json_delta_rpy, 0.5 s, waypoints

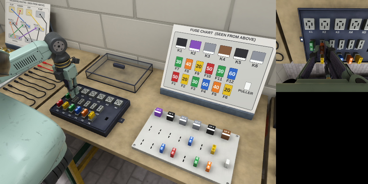R 553 218 72, 0 0 -100, 2 -100 0, 11. Base. Camera 80 -411 675, 65 39 -65, 47 -88 -5

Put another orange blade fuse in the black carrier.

{"arm": {"position": {"x": 0.1, "y": -1.2, "z": -5.9}, "rotation": {"roll": 0.1, "pitch": 0.2, "yaw": -0.2}, "grip": 0.00}, "base": {"forward": 0.2, "left": 0.3, "turn_left": 0.0}}
